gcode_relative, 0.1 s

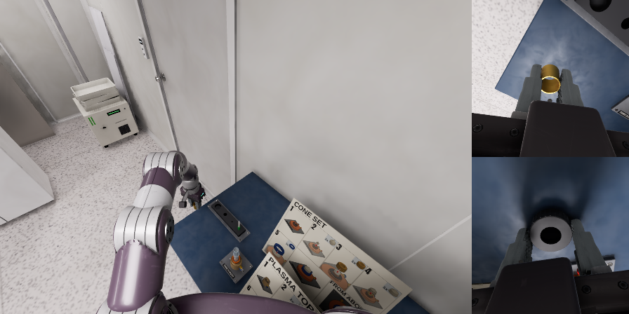R 25 -520 28, 0 1 -100, -69 -72 0, 51. L 545 234 128, 1 0 -100, -35 -94 -1, 23. Base. Camera 24 5 955, 72 6 -70, 8 -100 0

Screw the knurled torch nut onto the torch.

T1 G91 G1 X-0.1 Y0.0 Z5.0 A0.0 B0.0 C0.0 S41.0
T2 G91 G1 X0.0 Y0.0 Z0.0 A0.0 B0.0 C0.0 S0.1
